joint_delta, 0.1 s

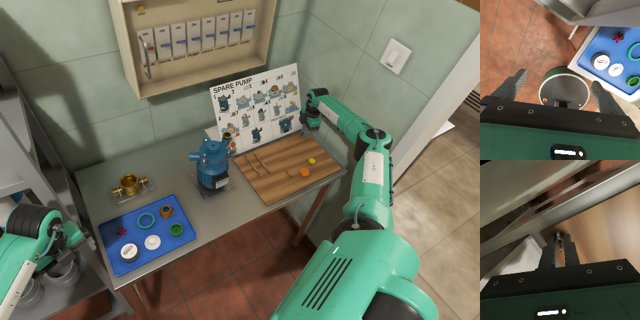R joints 56 75 -70 43 -86 75 -87, 468 -848 23, 1 0 -100, -80 60 0, 14. L joints 86 36 -81 97 -92 97 -119, 608 155 205, 0 0 -100, 0 -100 0, 110. Torso joints 630. Base. Camera 155 158 996, 34 -54 -77, -78 -62 9

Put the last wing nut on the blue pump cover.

R507512501524495509514486 L500501500501500500500500 B500500500
